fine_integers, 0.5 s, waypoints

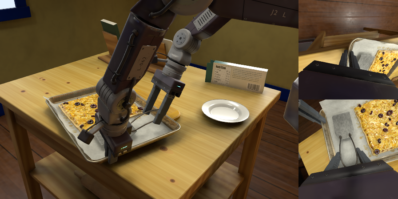R 547 116 69, 16 44 -89, 93 -36 -1, 60. L 523 324 41, 33 -18 -93, 89 -26 37, 10. Camera 60 715 535, 57 -68 -47, -76 -64 1
54696,11643,6914,-23183,-15826,-5626,5987,52327,32355,4066,22377,16581,2262,979

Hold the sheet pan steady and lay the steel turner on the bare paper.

55790,12829,4514,-23174,-15743,-5880,4998,52162,32269,4068,22363,16667,2151,0
